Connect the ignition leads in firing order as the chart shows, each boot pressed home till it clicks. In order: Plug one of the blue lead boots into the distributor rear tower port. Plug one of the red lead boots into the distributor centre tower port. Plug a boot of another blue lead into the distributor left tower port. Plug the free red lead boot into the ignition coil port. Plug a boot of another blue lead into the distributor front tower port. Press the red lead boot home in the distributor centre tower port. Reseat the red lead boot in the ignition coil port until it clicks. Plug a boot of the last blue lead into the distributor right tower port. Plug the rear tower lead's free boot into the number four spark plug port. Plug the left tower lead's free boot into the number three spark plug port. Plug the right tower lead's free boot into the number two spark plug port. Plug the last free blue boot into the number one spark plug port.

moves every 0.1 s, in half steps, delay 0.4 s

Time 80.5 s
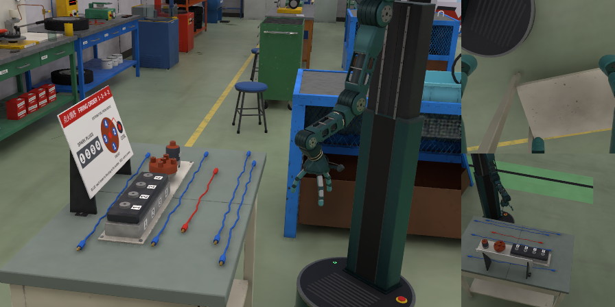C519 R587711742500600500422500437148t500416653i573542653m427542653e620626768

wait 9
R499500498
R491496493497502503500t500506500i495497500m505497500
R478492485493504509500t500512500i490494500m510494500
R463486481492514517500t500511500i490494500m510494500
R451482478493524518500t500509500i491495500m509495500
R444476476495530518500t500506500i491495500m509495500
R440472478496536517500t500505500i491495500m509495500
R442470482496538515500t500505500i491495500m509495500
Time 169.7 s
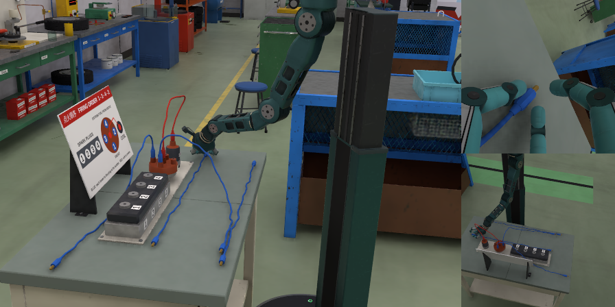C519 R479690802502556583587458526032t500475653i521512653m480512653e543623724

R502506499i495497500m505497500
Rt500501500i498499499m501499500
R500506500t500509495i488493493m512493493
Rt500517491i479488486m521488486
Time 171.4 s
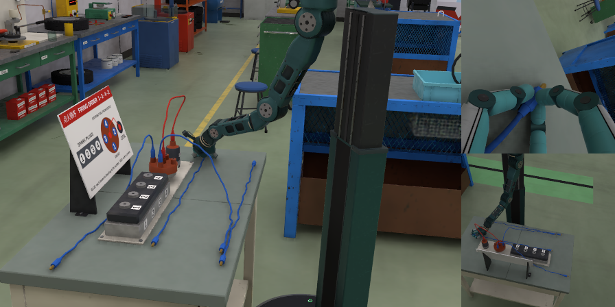C519 R479693802502556583587458526007t500485651i504503647m486508651e542623725

R482458464459532542500t500515492i491495494m519488488
R485464461455534541500t500517491i489494492m521486486
R493464459452532540500t500515492i491495494m519487488
R508454457449530537500t500512494i494496496m516489490
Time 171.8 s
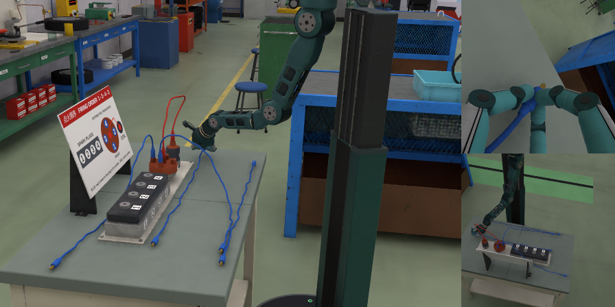C519 R478683799502565576594472522008t500485651i505503647m486508652e546625722

R517442453446528536500t500514493i492495495m518488489
R501428443444522537500t500516491i490494493m520486486
R483418431445514539500t500517491i489493492m521486486
R468414422449504537500m520486486
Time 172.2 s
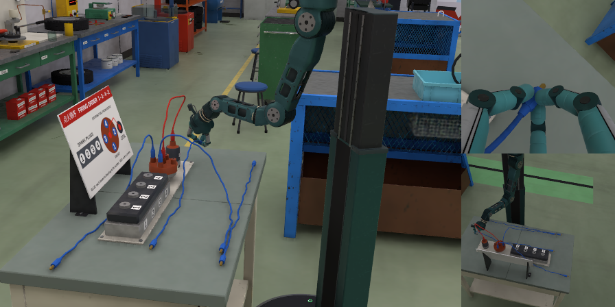C519 R475676790495584553600503504007t500485651i505503647m486508651e548626721

R458422414453496533500m520486486
R452440403458490525500i490494493m520486486
R448462394463486516500t499516491m520485486
R447494388469482505500m520485486
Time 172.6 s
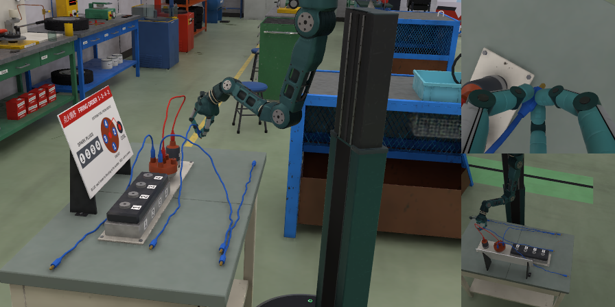C519 R473658774471595513593532479007t500485651i504503647m486508652e554627720

R449524387476480495500m519485486
R457548401483482490500t499514493i492495495m517486488
R470564421489486490500t499516492i490494493m520485486
R485562454493492494500t499516491m520485486
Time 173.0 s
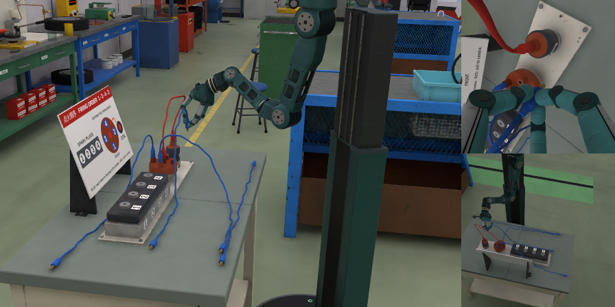C519 R462647752456588483589539475007t500485651i504503647m486508652e551627719

R495546485t500517491i488493491
R502524499t500514493i491495494m519489489
Rt500511495i494497497m515491492
hold
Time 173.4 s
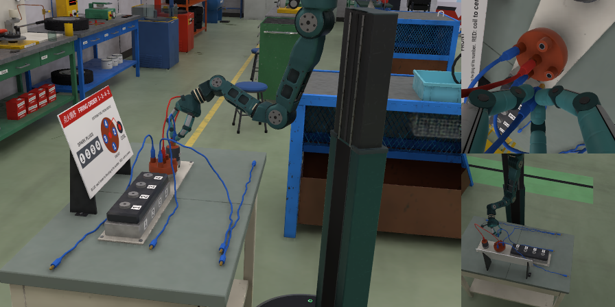C519 R454658731466588467594530483007t500485651i504502647m486508651e548626717

Ri495497497
Rm514492492
Rt500511495i496498497
R500502500t500510496m513493493
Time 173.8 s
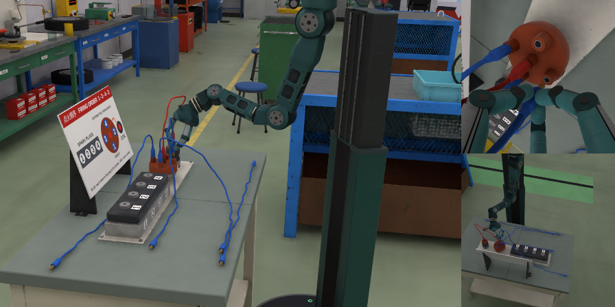C519 R454663731466588467594530483007t500485652i504502647m486508652e548626716

R500504500i497498498
R500506500499500498500
R499508498497500497500i498499499m512493494
R499512498497500497500t500509495m511494494
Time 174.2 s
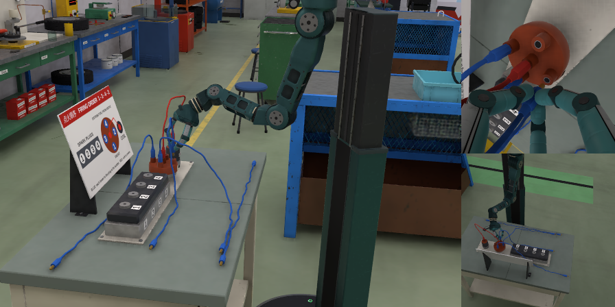C519 R454663731465588467594530483008t500485652i504502648m486508652e549627716

R500514500497500499500i499499499
R500514500t500508496m510494495
R500512500
R500510500t500509496i498499499m511494494
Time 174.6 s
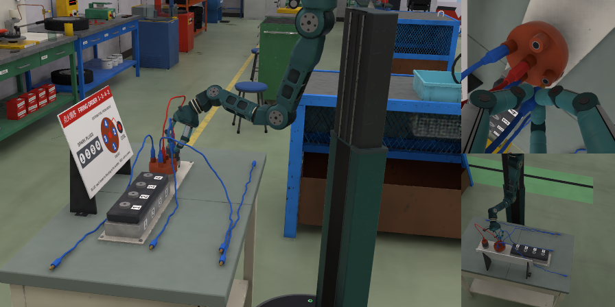C519 R454664730467588465594529482008t500485652i504503648m486508652e548626717

R499510498t500510495i497498498m512493493
R499510498t500511494i495497497m514492492
Rt500513494i494496496m516491491
Rt500514493i492496495m518490490
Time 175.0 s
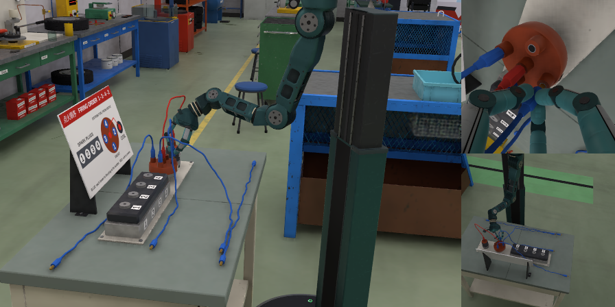C519 R454667731467587465594529482008t500485652i505503648m486508652e548626717

Rt500515492i491495494m518489489
hold
Ri492495495
hold
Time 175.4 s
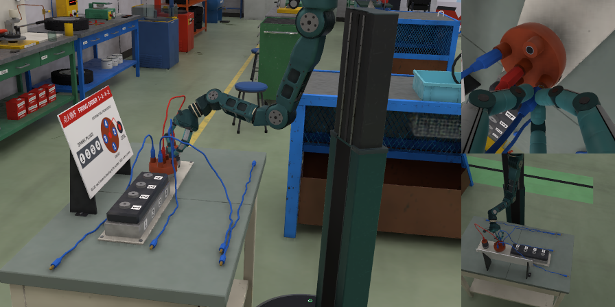C519 R454668731467587465594529482007t500485652i504502647m486508652e548626717

R499504498
R499506498
R498510496
R498516496
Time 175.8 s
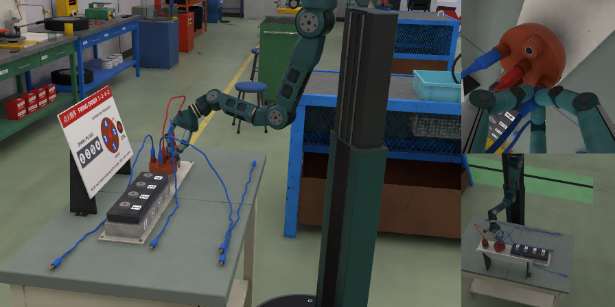C519 R454668731467587465594528482007t500485652i504502647m486508652e548626717

R498522496
R498526496
R498530494
R498532494i491495494m519489488
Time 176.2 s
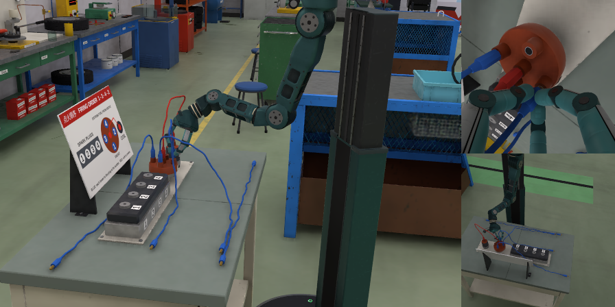C519 R454668731466587465594529482007t500485652i504502647m486508652e548626717

Rt500516492i490494494m520488488
R496522495i489494493m521488487
R497512497t500517491i489493492m522487486
R498504496
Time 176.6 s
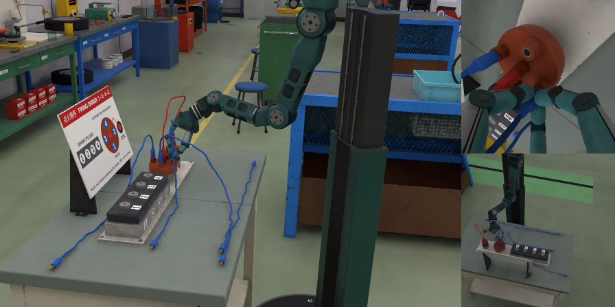C519 R454669731465587465594530482007t500485651i504502646m486508651e548626717

R498500496
R498496496
hold
hold
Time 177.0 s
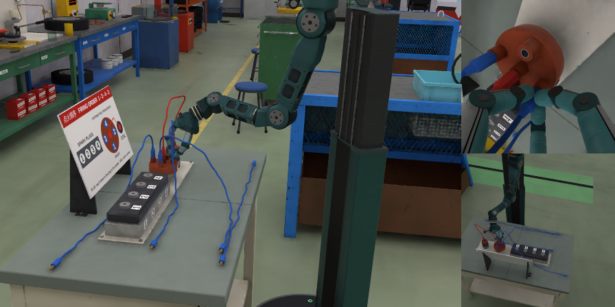C519 R454670731466587465594529482007t500486651i504502647m486508651e548626717

Rt500516492i489493492m520488488
R499500498t500508497i494497497m510494495
R500502500t500499500i501500500m501500500
Rm499500500
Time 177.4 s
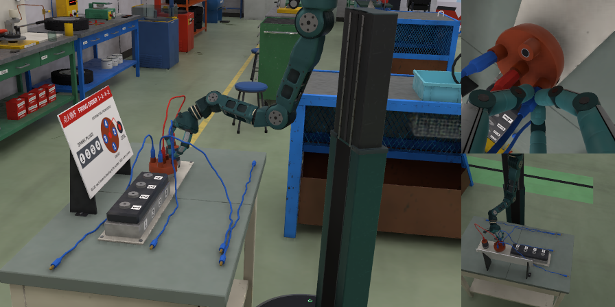C519 R454670731467588465594528482007t500486651i504502647m486508651e548626717

Rt500499499i502501500m499501499
Rt500499499i503502500m499501499
Rt500498500m498501500
Rt500497500i502501500m498501500
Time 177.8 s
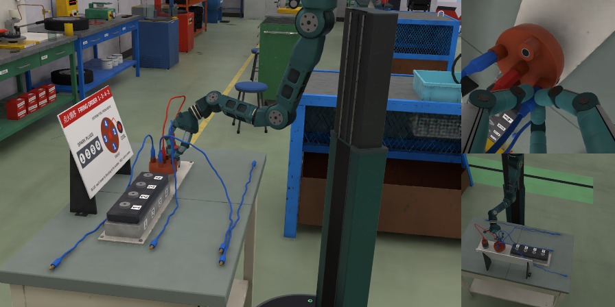C519 R454670731467587465594528482009t500484652i504502647m485509652e548626717

R501498502t500498500
R509486507t500499500i506503502
R521472517503500501500t500499501i508505504m500500501
R537464530517504508500i508505504m500500501
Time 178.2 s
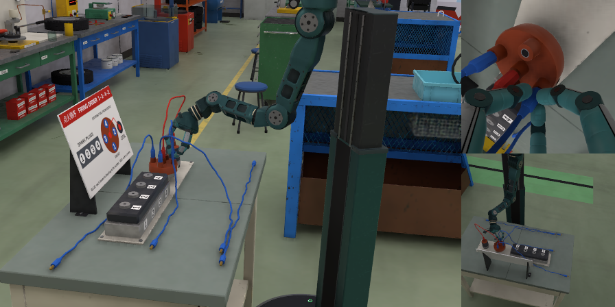C519 R454670731467588465594528482014t500482651i507504647m483510651e548626717

R548462540536504517500t500497501i508505503m498501501
R544472531558490514500
R528484520576478504500i504502501m498501500
R516494513582470499500
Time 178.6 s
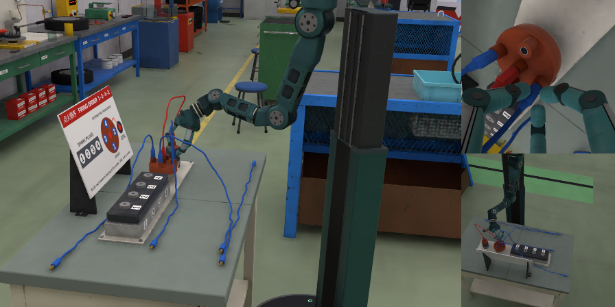C519 R457666734466588467594530482021t500480652i513507650m482510652e552627716

R510500509583468495500
R508502508583466490500
R508502508583464490500
R507504506580462489500
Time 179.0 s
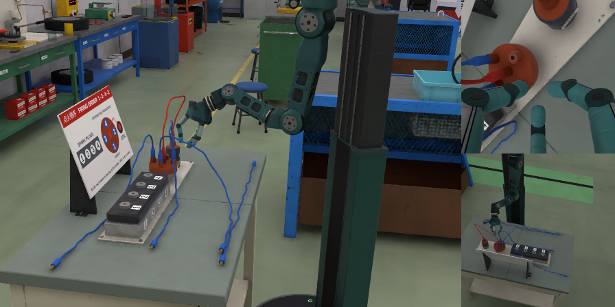C519 R465661741460591506591540509029t500477653i519511652m480511652e563630709

R507506506580462487500
R504506505579460486500
R502508504578458484500
R500508504577458482500
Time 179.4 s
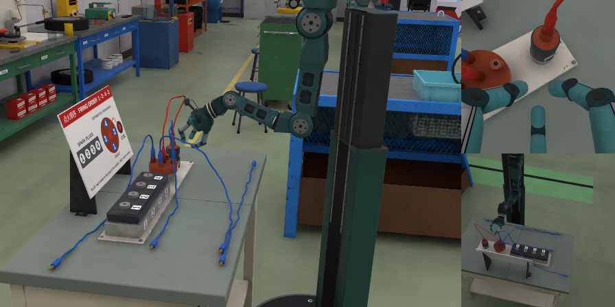C519 R467661744458576550585514551029t500477653i520511652m480511652e570630705

R501508506575456481500
R501506506571454478500
R498506505568452475500
R495506504561452474500
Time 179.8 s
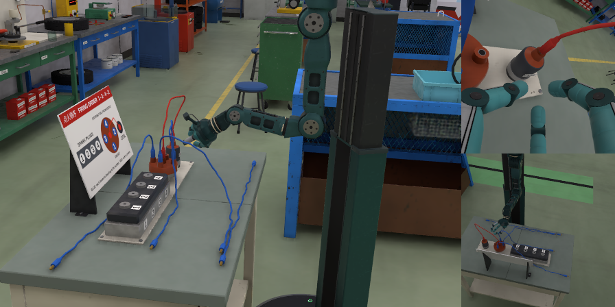C519 R467661746446543572564467569029t500477653i520511652m480511652e576630704

R493504505555452472500
R493504505554450468500
R492502506550446465500
R489502505546442460500
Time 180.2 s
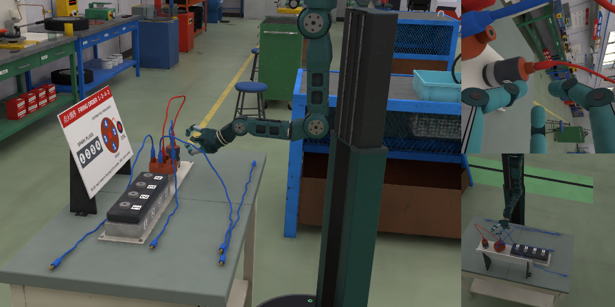C519 R467662747428519567536428559029t500477653i520511652m480511652e578630703

R488500503541438454500
R486498504535434450500
R482500503528432449500
R477500503520430446500
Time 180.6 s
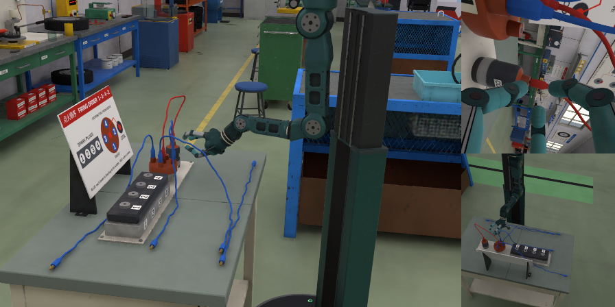C519 R465663747411516542498405531029t500477653i520511652m480511652e577630702

R477500501510430443500
R475496498501432443500
R472496497496438445500
R473496492490450452500
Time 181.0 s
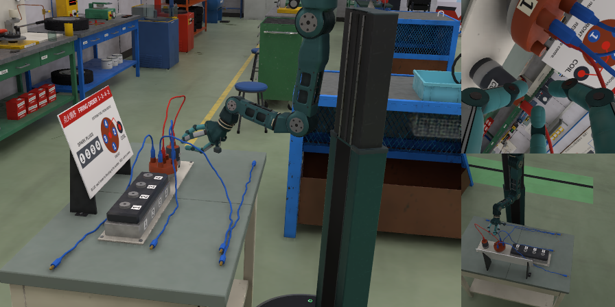C519 R462664746412547499453412489029t500477653i520511652m480512652e557629713

R474494490489462459500
R469494485489476470500
R465496480490488478500
R469500479494494487500
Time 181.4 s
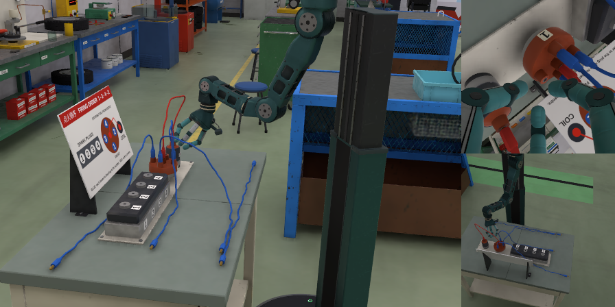C519 R457664745447576463434435461029t500477653i520511652m480512652e530616728

R473500483
R484502489
hold
R500500500
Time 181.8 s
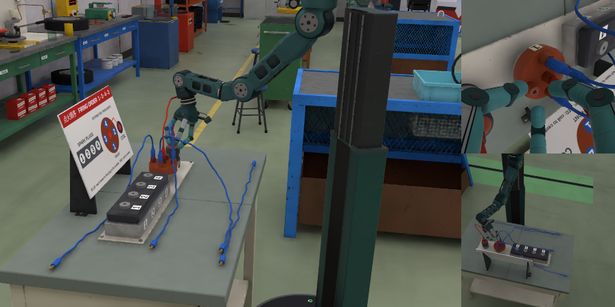C519 R452664742470581450429446455029t500477653i520511652m480512652e516605733

hold
hold
R498502496
R497506493
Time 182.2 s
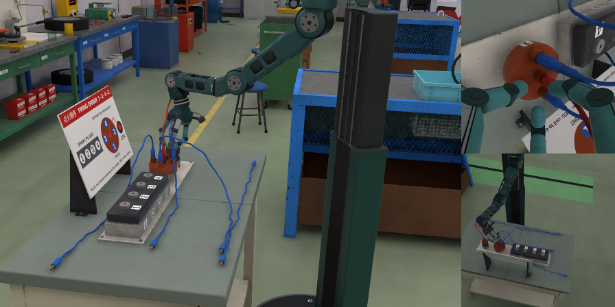C519 R448664739472581449428447455029t500477653i520511652m480512652e511601733

R494510485
R491512480502502499500
R491514474
R490516472t500502500i499499501m501499500
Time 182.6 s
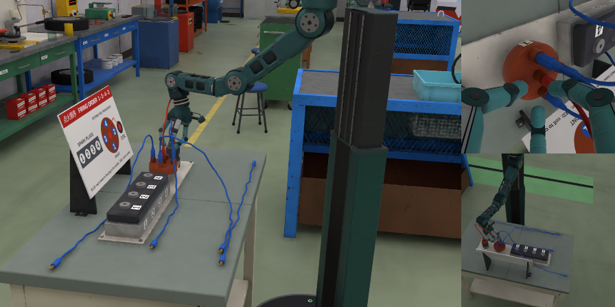C519 R448664739472581449428447455029t500477653i520511652m480512652e511601733

R491514475t500504499i497498499m504498499
R491510480t500501500i499500500m501499500
R495506489
R498502496
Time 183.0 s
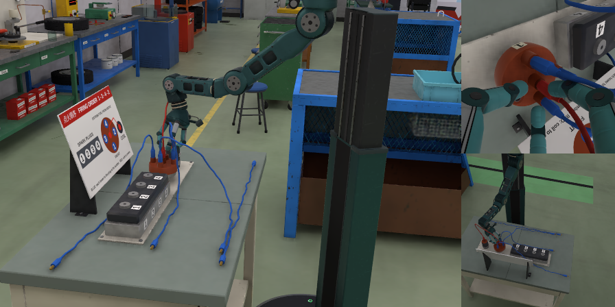C519 R446667735472582450428447455029t500477653i519511652m480512652e510600731

hold
Rt500503500i499499501m502499500
Rt500505500i497498501m504498500
Rt500505500i496498500
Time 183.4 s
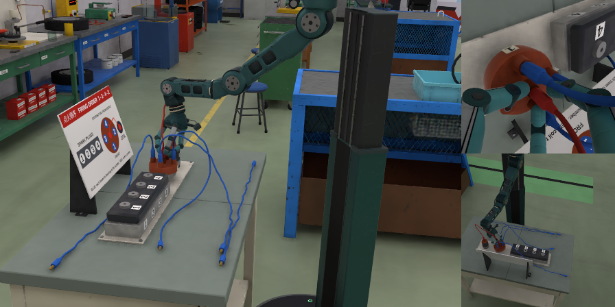C519 R445669731472582450428447455025t500479653i518510652m482511652e509600729

Rt500505500i495497500m501500500
Rt500505497i492496496m508496496
Rt500511494i485491491m516491491
Rt500514492i480488486m521488487
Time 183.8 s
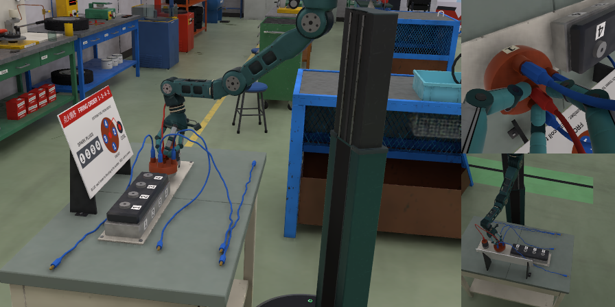C519 R445669731472582450428447455019t500483653i516509653m484510653e509600729

Rm521488487
Ri480489486m521488486
Rt500505497i480489487m521488487
hold
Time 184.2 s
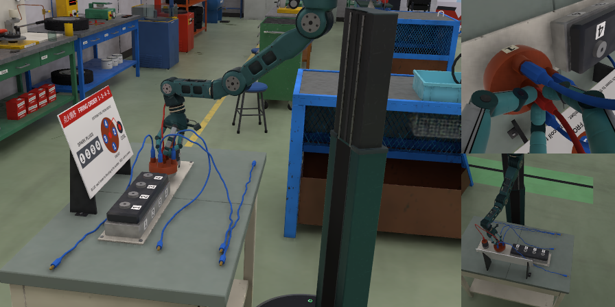C519 R445669731471582450428447455009t500493648i513507652m485509652e509600729

Ri481489487
hold
Rm521489487
Rm521489487
Ri481490487m521489487
Ri480490487m521489487
R503496501i480490487m521489487
R503494501i480490487m521489487
R500494500i480490487m521489487
R500492500i480490487m521489487
Ri480490487m521489487
R503492501i480490487m522489487
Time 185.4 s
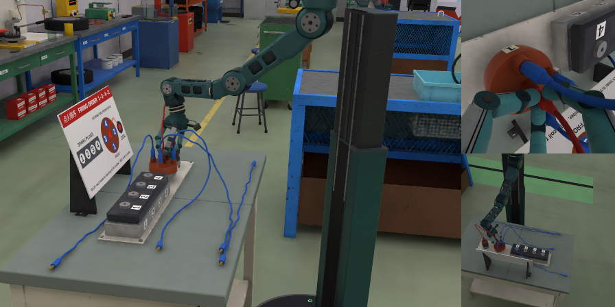C519 R445669731472582450428447455008t500494648i512507651m485508651e509600729

Ri480490487m522489487
Ri480490487m522489487
Ri480491488m522489487
R503494501t500505497i481491488m522489487
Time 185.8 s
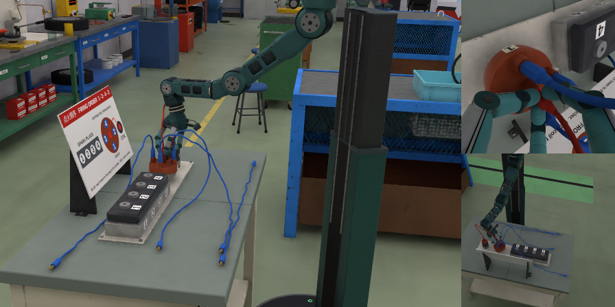C519 R445668731472582450428448455009t500494648i512507651m485508651e509600729

R503498501i481491488m522490487
R502502499i481491488m521490487
R502506499t500504497i481491487m521490487
R502512499i481491488m521490488
R502516499t500504498i480491488m521490488
R502520499t500506497i478490486m524489485
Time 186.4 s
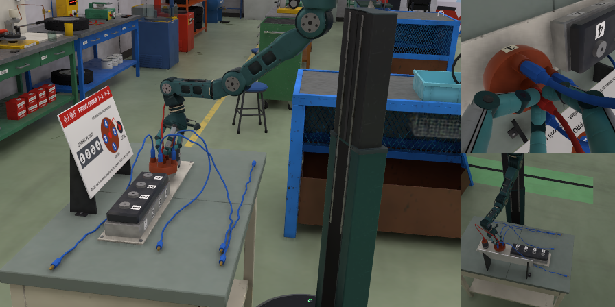C519 R445669731472582450428447455008t500494648i512507651m485508652e509600729

R502522499t500507497i476489485m525488484
Ri476489484m525488484
Rt500506497i476489485m525489485
R502508499t500508495
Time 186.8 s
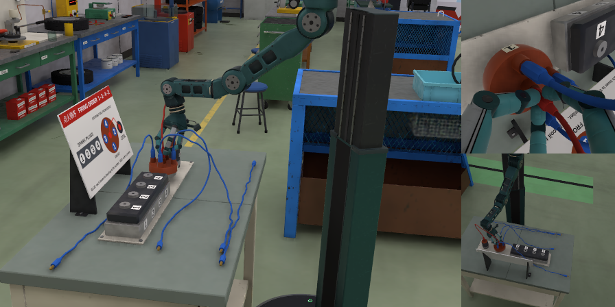C519 R445669731471581450429446455008t500494647i512507651m486508651e508599729

R504500500i478487486m523487486
R503496501t500508496
R503492501
Rt500507496i479488486m522487486
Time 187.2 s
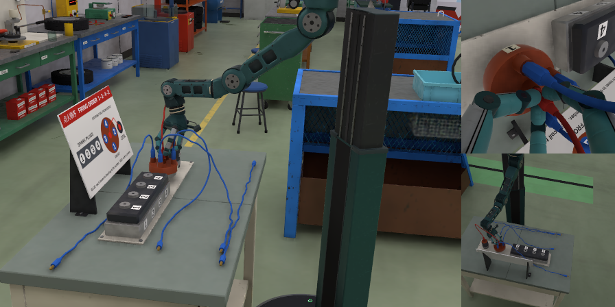C519 R445670731471581449429446455008t500495647i512507651m486508651e508599729

Rt500506496i481489487m521488487
Rt500505497i482490489m519489489
Rt500504497i484490489m518489489
Rt500503498i488493493m514492493
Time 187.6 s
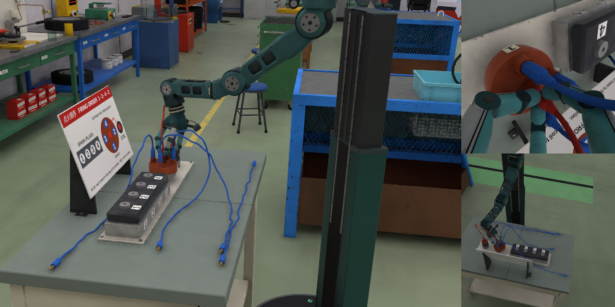C519 R445669731472582450428447455008t500494648i512507651m486508652e509600729

R500498500t500501499i496497498m505497498
R501500502t500499500i501500500m499500500
hold
R500502500t500498500i501501499m499501499
Rt500497500i501501499m499501499
Rt500492501i505503499m495503499
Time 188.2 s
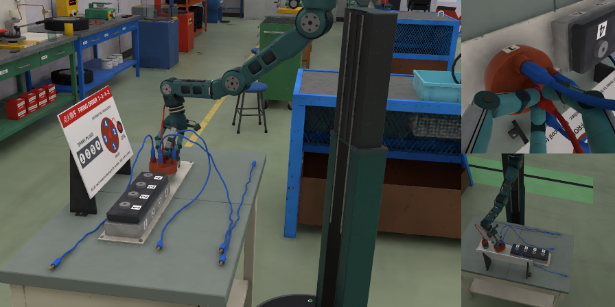C519 R445669731472582450428447455009t500493648i513507652m485509652e509600729

Rt500490503i506503500m495503500
R501498502t500490504i505503501m497502501
R505494511t500493503i502501501m500500501
R508486523
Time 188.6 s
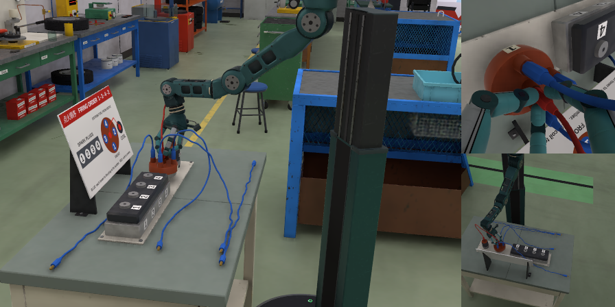C519 R445669732472582450428447455014t500491648i515509652m483510652e509599729

R516474541503496503500t500497500
R520462557508490508500t500497500i501500500m499500500
R523456553515482515500
R521454543525474522500
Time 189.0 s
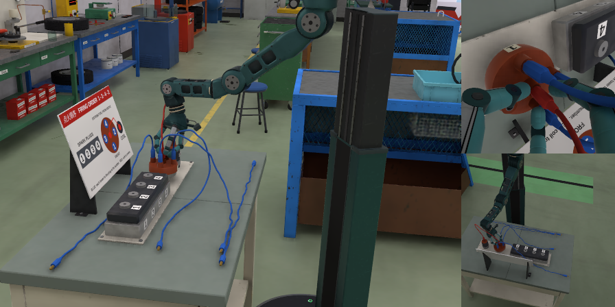C519 R445668733471582450428447455029t500479652i520512652m479512652e509600730

R526454535531470521500
R532454528535470520500
R538456527535474515500
R542460526533478512500
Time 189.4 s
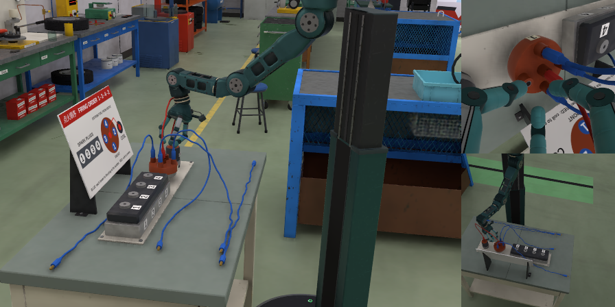C519 R449660744469583454438446444032t500476652i521512652m479512652e517606731

R534470522525486507500
R522482516516492502500
R510492509509496500500
R503498501
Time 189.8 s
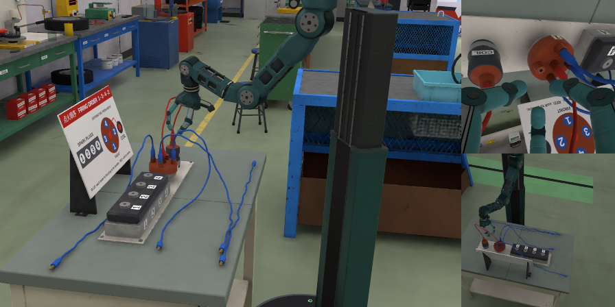C519 R456651751466588468457455422032t500476652i521512652m479512653e524613728

hold
hold
R513506499498504501500m501500500
R522510499496508502500t500503499i496497498m505497498
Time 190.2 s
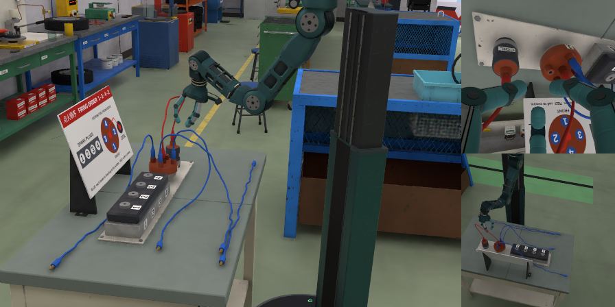C519 R461646755465591478464465413032t500476652i521512652m479512653e528616726

R517514504492520506500t500501500i499500500m501499500
R508516509484534509500t500502500i496498499m504498499
R504518514481546512500t500505498i493496497m507496497
R501520517480550513500t500499501i501501501m498501501
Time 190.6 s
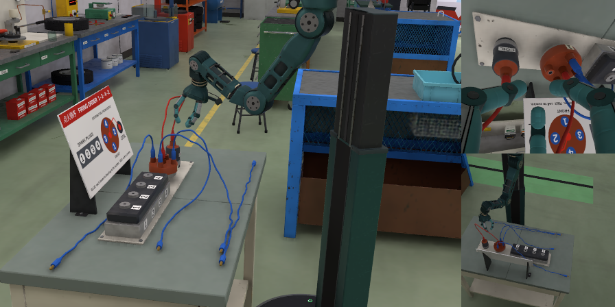C519 R463647754464591478463464414032t500476652i521512652m479512652e530618725

R502524519479550511500t500498501
R501524522479552511500m495503502
R502522519479552511500
R501522517479552511500
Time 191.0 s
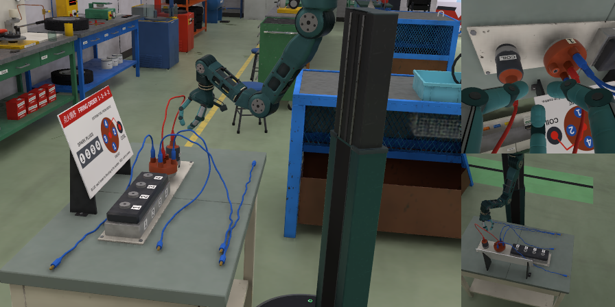C519 R464651757451585480444452432020t500480651i515509650m485509650e535620726

R500520515481550511500
R499520513480548509500
R484520509483536507500
R467520505491522504500
